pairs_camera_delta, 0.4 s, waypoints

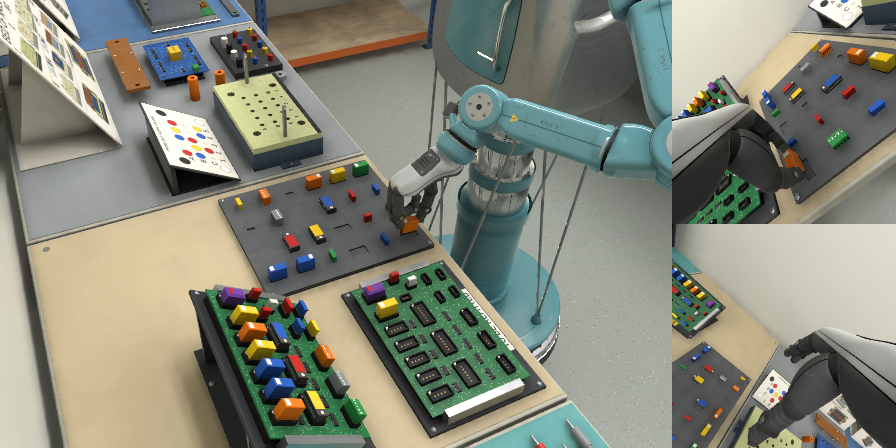R -10 -356 974, -1 74 67, -91 27 -32, 96, tips 15 -12 123, 21 106 124, 4 106 125. L 121 -8 1118, -2 74 67, 91 -27 32, 13, tips 16 -26 124, 15 -64 125, 7 -44 69. Base. Camera 780, 1 -74 -67

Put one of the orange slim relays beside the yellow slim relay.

R: position x=+0 y=+0 z=+0 | L: position x=-30 y=+15 z=-76 rotation rx=+0.0 ry=+0.0 rz=-0.1 grip=-13 thumb thumb_x=+1 thumb_y=-13 thumb_z=-3 index index_x=+2 index_y=+13 index_z=-4 middle middle_x=+0 middle_y=+0 middle_z=-4 | base forward=+0 left=+0 turn_left=+0.0
